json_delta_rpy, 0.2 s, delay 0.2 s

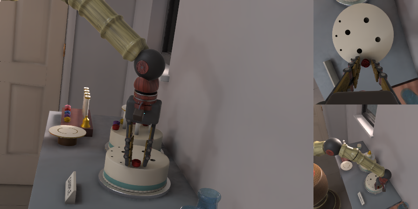R 464 -575 115, 8 10 -99, 77 -64 0, 35. Base. Camera -105 -1398 509, 58 78 -22, 81 -56 15

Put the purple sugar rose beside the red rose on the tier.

{"arm": {"position": {"x": 0.4, "y": 2.3, "z": 13.4}, "rotation": {"roll": 0.1, "pitch": 0.1, "yaw": -0.5}}}
